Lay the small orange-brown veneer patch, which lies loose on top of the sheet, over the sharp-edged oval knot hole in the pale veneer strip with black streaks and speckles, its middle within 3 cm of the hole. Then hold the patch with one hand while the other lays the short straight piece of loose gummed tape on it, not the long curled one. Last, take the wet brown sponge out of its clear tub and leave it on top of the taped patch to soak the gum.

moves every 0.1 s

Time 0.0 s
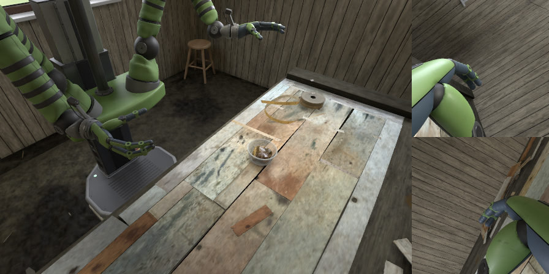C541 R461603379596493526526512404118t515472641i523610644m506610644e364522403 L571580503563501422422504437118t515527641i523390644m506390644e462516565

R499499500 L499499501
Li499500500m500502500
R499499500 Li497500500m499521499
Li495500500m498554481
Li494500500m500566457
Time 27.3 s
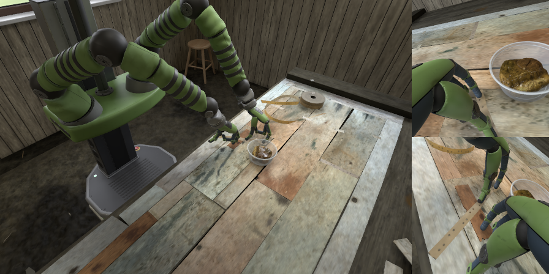C541 R522681448483596520599516505060t515488643i515594643m506533581e435562417 L560683454490597476404497530039t516495646i515416643m506467581e493549490

Lt499506499i499491500
L499502501500500500500t499505499i500493501
Ri499500500 L499502501t499508499i500492501
L499502501500500500500t499508499
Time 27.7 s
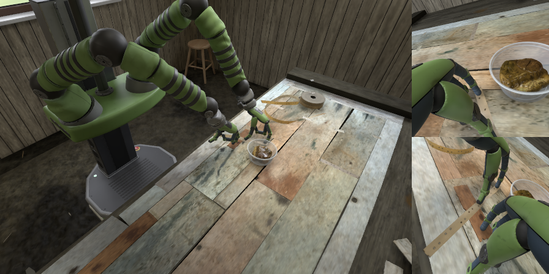C541 R522681448483596520599516505060t515488643i515593644m506533581e435562417 L561683454491597476405498530046t516500645i515411644m506467581e492550489

L499502500500500500500t499507498
Ri500501501 Lt499501500i499498500
Lt500487503i500513500m500500497
Lt500473505i501526497m500500496
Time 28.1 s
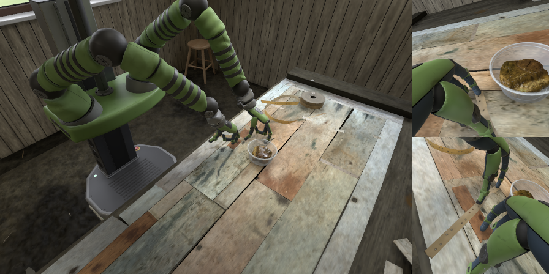C541 R522680448483596520599516506060t515488643i515592644m506533581e435562417 L561683454491597475405499530043t515499646i515415644m506466579e492550488

Lt501465503i502535493m500500496
Ri500502500 Li501523495m500500496
Lt499517495i499481503m500500503
L500504501t497531493i498472505m500500503
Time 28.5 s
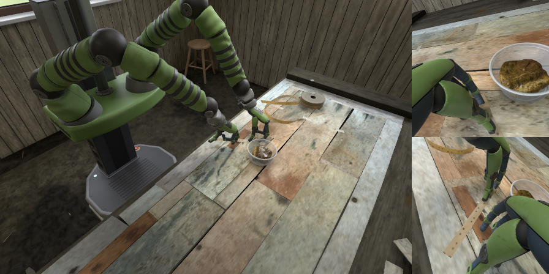C541 R522680448483596520599516506060t515488643i515593644m506533581e435562417 L561683454490596475405498530014t517480648i516437641m506465577e492550490

Lt497534492i499478503
Lt497520494m500501502
Lt499506498i500493501
Lt499502499i500491501
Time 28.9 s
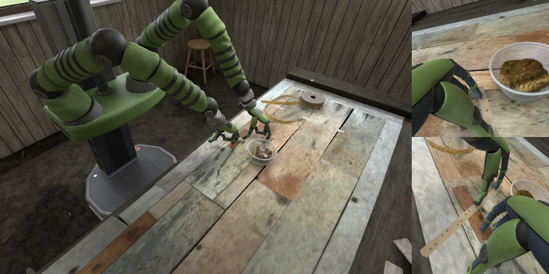C541 R522680448483596520599516506060t515488643i515593644m506533581e435562417 L561683454491597475405499530052t515510643i515418643m506467581e492550489

Ri500503499 L498499501t499500500
R498501500500499501500t500499501i500505499 L499495501t499502499i499489501
R498496500499496501500t499497503i500506500 L499492500501503500500i499490500
R499490499498493500500t500498502i500505500 L500488500502508499500t500502499i499492499
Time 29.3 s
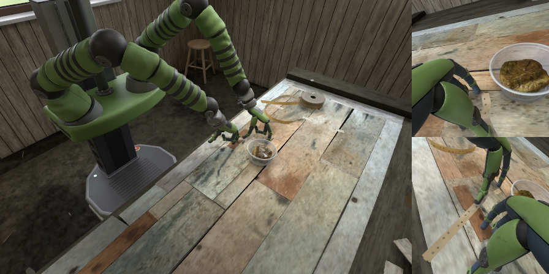C541 R522680447482596519598517508063t515488646i515597644m506533581e435562416 L561682454491597476405498531059t514510643i515406644m506467581e492549490

R500481497496488499500t500493498i501508500 L501483499504514499500t501501500i500499500
R501474494495484499500t500496497i500502500 L502479500506518499500t501503501i501500500
R502475492495484499500t500494498i500503500 L502479499506518499500t500504503
R502479492496486499500 L503482499505515498500
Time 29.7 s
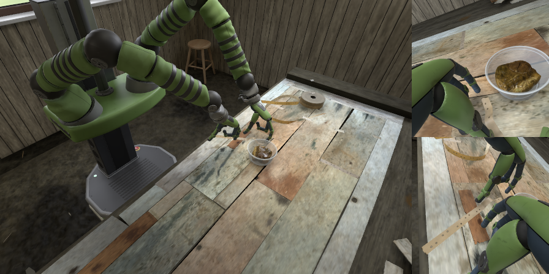C541 R522673445481597511596516523071t515481644i515602644m506533581e433561413 L561677454488598484412497548062t515512646i515405644m506467581e496545501

R502484492497489499500i500501500 L502486499504512499500
R502486492498490499500t500499499 L500489499503511500500
R502488492498491499500t500499500i500501500 L503489499503510499500t500503497i499497500e530508560
R503489493498492499500t500497500i500503500e499507489 L504489498503509498500e533515566
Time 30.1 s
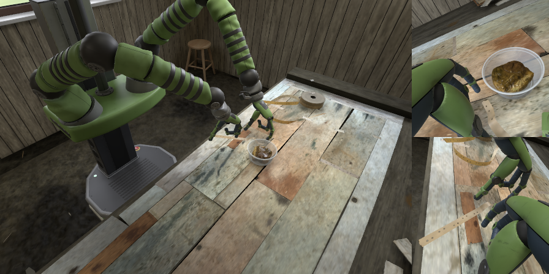C541 R523669442481598506593516533075t515479643i515603644m506533581e431562409 L562673454487599490419495559067t515517644i515403644m506467581e503544516

R503490493497492499500 L504487498502509498500i500498500e529518561
R503490491497492499500 L502487498502509499500
R503490492498492499500 L500488498502510500500
R503490490498491500500t500498499i500503500 L501488497503511499500t500503499i500498500
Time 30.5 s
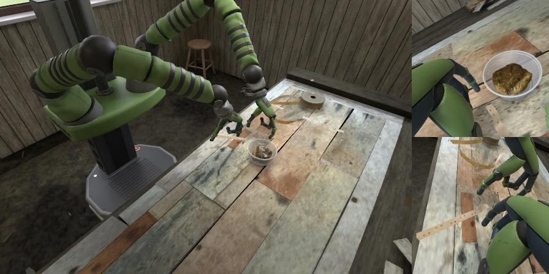C541 R525666439482598501590516541078t515476642i515605644m506533581e430563407 L564670454488599495425495566067t515516643i515402644m506467581e511549533

R507487486497488499500 L503485495504514499500t500503500i500497500
R510485481495484499500 L506481493506518499500i500498500
R512484478494481498500t501497499i500503500 L508479492506522499500t501504500i500496500
R514486476494479498500 L509479490507523499500t501501500i500499500
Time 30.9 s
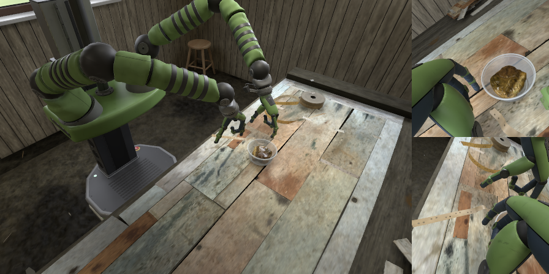C541 R528661433483598493581518556084t515473641i515610644m506533581e431567404 L566664452489599504440491580074t515522643i515398644m506467581e516557543

R515487475494479498500 L510480488507524498500t500504499i500494500
R516489475494479498500 L511482485507524498500i500496500
R517492475494479498500 L511486483507524498500t500505498i500494500
R519495476494479498500 L511491481507524498500t500499500i500502500
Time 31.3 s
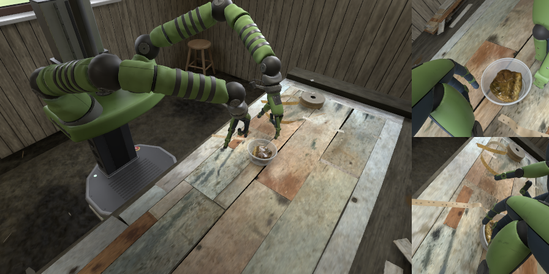C541 R535658424489598483566521572085t516472641i515610644m506533581e434574403 L570659448493599514463484592080t515525642i515392644m506467581e521566543

R520499477494479498500 L508497479508524498500t500503499i500498500
R521503480494480498500 L506503478508523498500t500503499i500497500
R518507486494482498500 L502507481507520498500
R515510492495485499500 L499509485505517499500
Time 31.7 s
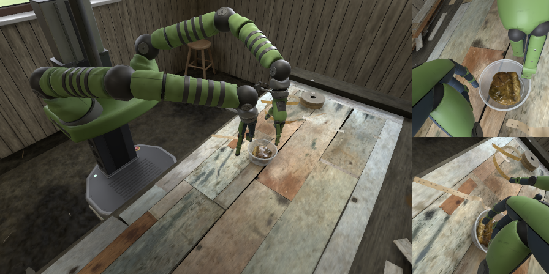C541 R541659418494597475551524583085t516472641i515610644m506533581e440585408 L573660443499597522485478596084t515528641i515390644m506467581e525575534

R511509498496489499500 L497508490504513499500
R506507500497493499500 L497505494503509499500
R503504501498496499500 L497502496
hold
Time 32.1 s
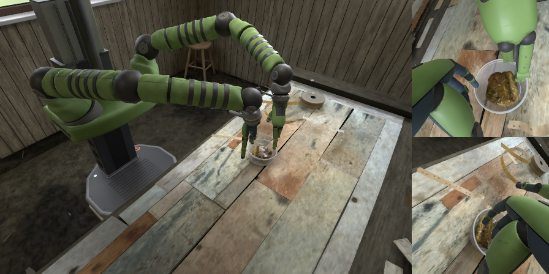C541 R545662417498596471542527587085t516472641i515610644m506533581e444590413 L573662440503596526497474597084t515528641i515390644m506467581e525578529

hold
R498499500
hold
hold
hold
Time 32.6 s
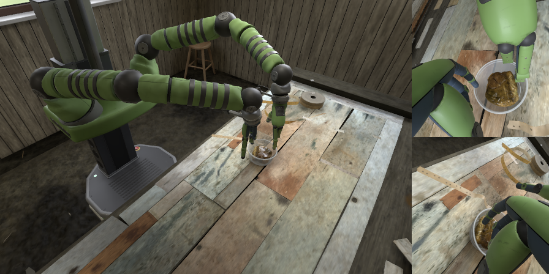C541 R545662417498596471541527587085t516472641i515610644m506533581e444590414 L573662440503596526497474596084t515528641i515390644m506467581e525579529

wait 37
R499504500 L500510501
R500509500 L502520503
R500513500 L502527503
R500515500 L501527501
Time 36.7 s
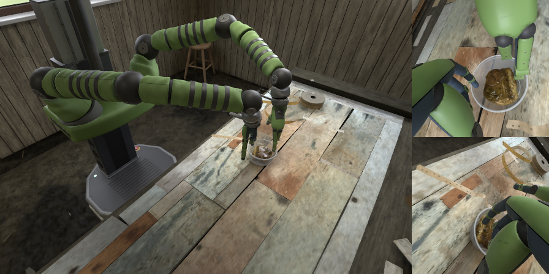C541 R545665417498596471542527587085t516472641i515610644m506533581e445592414 L573667441503596526497474596084t515528641i515390644m506467581e526581529

R499516500 L498523499
R499517499 L496520498e504516497
R499519499 L496516498
R500519500 L496513499
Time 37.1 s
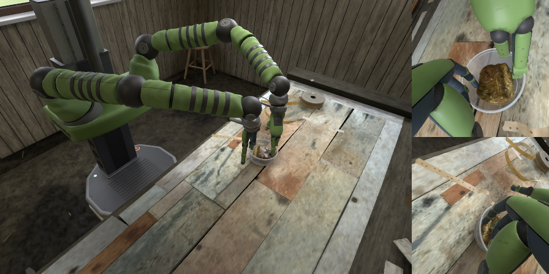C541 R545671417498596471541527587085t516472641i515610644m506533581e446596414 L573675440503596526497474596084t515528641i515390644m506467581e527585528

R500518500 L496511500
R501516499 L496508500
R501513499 L497505501i500498499
R501509500
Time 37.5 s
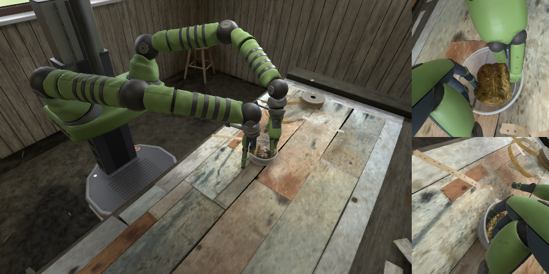C541 R546676417498596471542527587085t516472641i514610644m506533581e447600416 L572677440503597525497475597084t515528641i515391644m506467581e527587529

R500505500 L498501501
R499502500i501500500
hold
Li500500501
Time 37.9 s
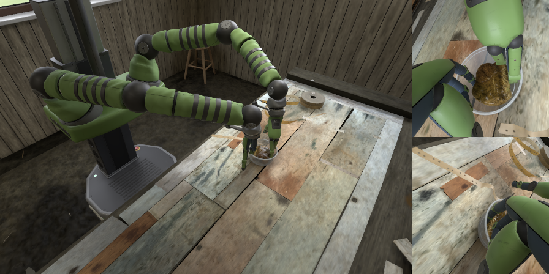C541 R547678417498596472542526587085t516472641i515610644m506533581e447602417 L572678440503597526497474597085t515528641i515389644m506467581e527587528

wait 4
Ri501501500 Li500501500
hold
hold
hold
Ri500501500
hold
hold
hold
Ri500500501
hold
Ri499500500
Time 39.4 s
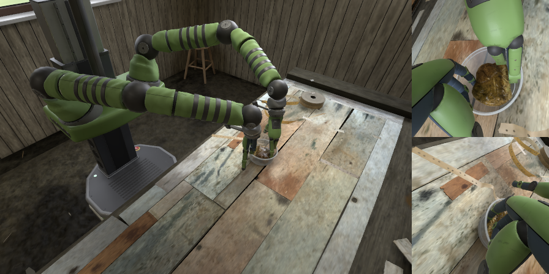C541 R547678417498596471541527587085t516472641i515611644m506533581e447602417 L572678440503597526497474597085t515528641i515390644m506467581e527587528

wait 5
Ri500499500
Li501500500
hold
hold
Ri500501499
hold
hold
hold
hold
Li500501500
Ri500501501
hold
hold
hold
Ri500499500
hold
hold
Li500500501
Ri500500499
R498500500499500499500 L498499501501500501500
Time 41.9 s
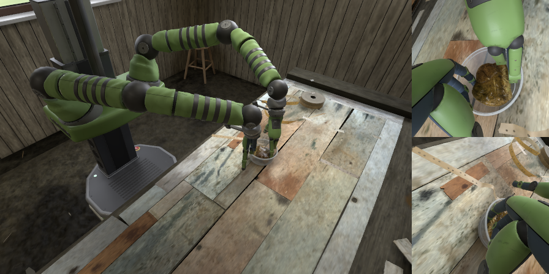C541 R547678417498596471541527587085t516472641i515610644m506533581e447602417 L572678440503597526497474597085t515528641i515390644m506467581e527587528

R500500499498500496500 L498498501502500505500
R501501499497500492500 L497498501503500508500
R502501498496500489500 L496498500504500511500i500501500
R502501498495500488500i499501500 L496498500505500511500
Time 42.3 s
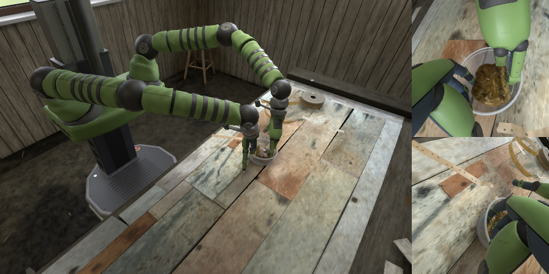C541 R548678416505595469543526586085t516472641i516610643m506533581e445597412 L571678441496596528498472596085t515528641i514389644m506467581e528589526

R501501498495500488500 L496497501505501511500
R501500499496500490500i498501501 L496497501504501510500i502502500
R500499499497501493500i497501501 L497496501
R500496499 L497494500i503503501
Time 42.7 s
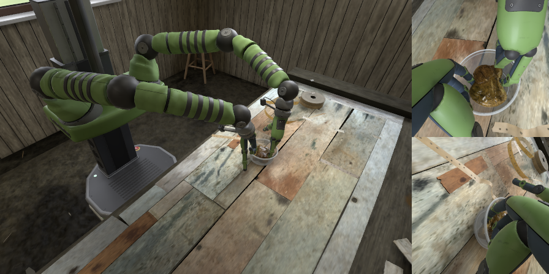C541 R549678416516592465545525586085t516472641i517611644m506533581e441591406 L570677441486594532501468595085t515528641i513388643m506467581e528594522

R500490499 L497489500
R500483498i497499499 L497482500i504503501
R500475499i496499499 L497475500
R500468499 L497470500i504503501
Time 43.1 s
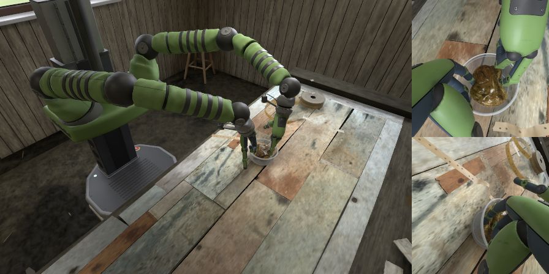C541 R549674416517592464546525585085t516472641i516610644m506533581e440588406 L570672441485593532502467595085t515528641i514389643m506467581e527591521

R500463500 L497465500
R501460499e497487501 L497462501i503503501
R501460499 L497461500
R500465499i496501499 L497466500
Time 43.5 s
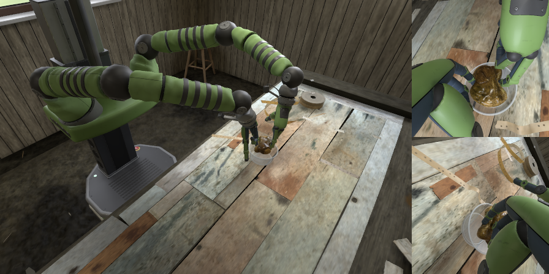C541 R549663416517592464545525585085t516472641i516610644m506533581e439583406 L570661441485593532501467595085t515528641i515389643m506467581e526585522

R500475498 L497477500
L497487501501501501500
Li503504501
Ri497500500 L497498500i503504502
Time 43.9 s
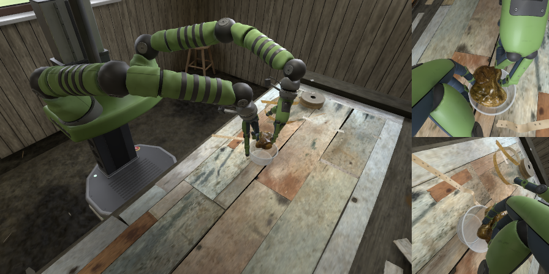C541 R549657416516592464545525585085t516472641i515611643m506533581e438580406 L570655441485593533502467594085t515528641i515389643m506467581e525583522

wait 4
Li503502500
hold
Ri498501500
hold
Li503502501
hold
hold
hold
Li502502501
hold
Ri497500499
Li502503501
hold
hold
Li502504501
hold
hold
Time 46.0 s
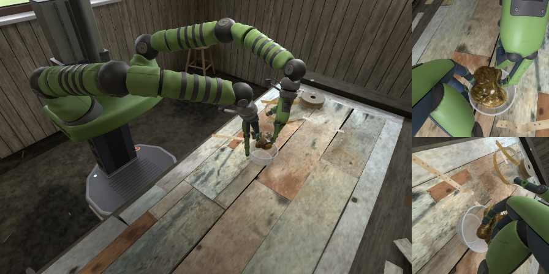C541 R549657416516592464545525585085t516472641i515610644m506533581e438580406 L570655441484593533502467594085t515528641i515390644m506467581e525583521

Li503503501
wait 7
Ri496500500 Li503502501
hold
hold
hold
R497496505i497501500 L493498507
R492494513 L489496514e501495519
R485492524 L482494526
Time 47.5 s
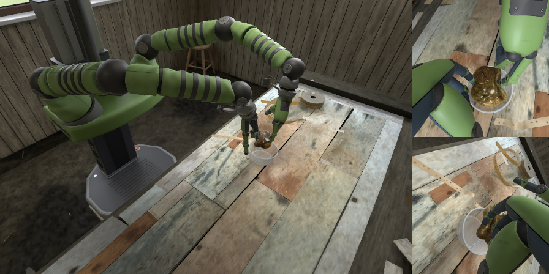C541 R548657417516592464545525585085t516472641i515610644m506533581e437579406 L569655443484593533502467594085t515528641i515389644m506467581e525582524

R479492534 L476493534
R474494541 L471495542
R471498545i498500499 L468499546i502503500
R470505546 L467507548
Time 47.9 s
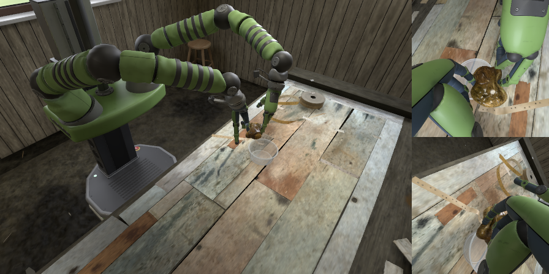C541 R539656432517592464545525585085t516472641i515610644m506533581e434569407 L561654457485593533502467594084t515528641i515390644m506467581e524573539

R471513545i498501499 L468514547e492485547
R474523541 L471525542i503502501e494493540
R479531534 L475533536e497502532
R485535525 L480537526
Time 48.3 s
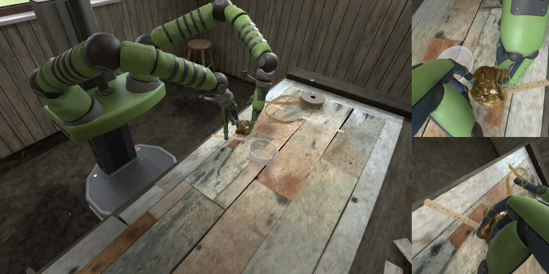C541 R531664445517592464546525585085t516472641i515610644m506533581e433563411 L553662470485593533502467594085t515528641i515390643m506467581e522569553

R490535515 L486536517
R495528508 L491529509
R498521503 L494522504
R500516501 L496518502
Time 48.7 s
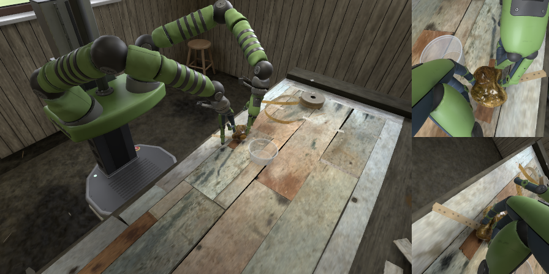C541 R529673448516592464545525585085t516472641i515610644m506533581e435565413 L551671473484593533502467594085t515528641i515390643m506467581e523572556

R500513500i497501500 L497515501
R497509501 L501511499
R493504502 L505506498
R489500503 L510502496
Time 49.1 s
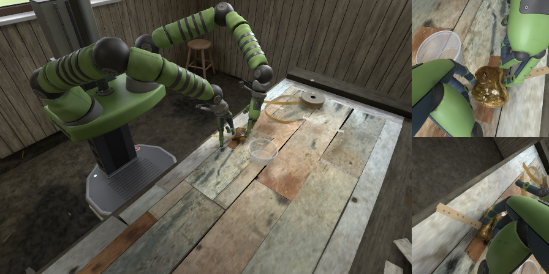C541 R528677448516592464546525585085t516472641i515611644m506533581e436567414 L551675473484593533502467594084t515528641i516390644m506467581e524575555

R486497505 L513499495
R488497504i499500500 L510498496i501502501
Ri500499500 Li500501501
L501498499i499500500
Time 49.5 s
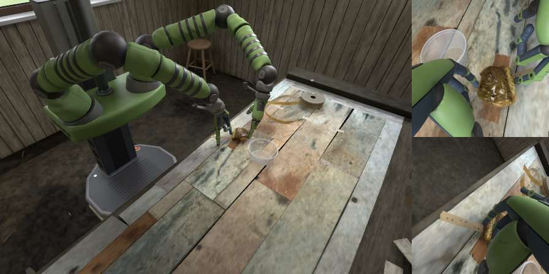C541 R524676450517592464546525585085t516472641i513611644m506533581e435563415 L555675471484593533503467594084t515528641i517392645m506467581e525577553

Ri502499500 Li498498499
hold
hold
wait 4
R495487501 L502486500
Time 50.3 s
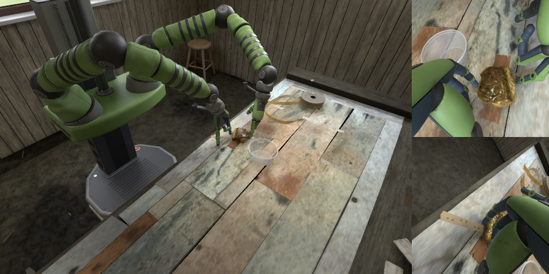C541 R524676449517592464547525585085t516472641i515610644m506533581e435563415 L555675471484593533503467594084t515528641i515390644m506467581e525577553

R490474501 L505473502
R483461500 L507458508e493484509
R476454498 L506451517e490480516
R470453495 L504451528
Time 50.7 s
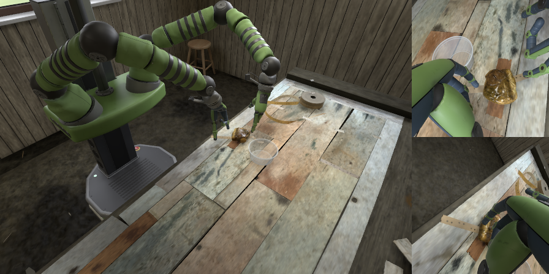C541 R520666449517592464546525585085t516472641i515610644m506533581e429555414 L557664473485593533503467594084t515528641i515390644m506467581e523572555

R465455492 L501454537
R463461489 L498462541
R464467488 L496469541
R470475489 L496478534
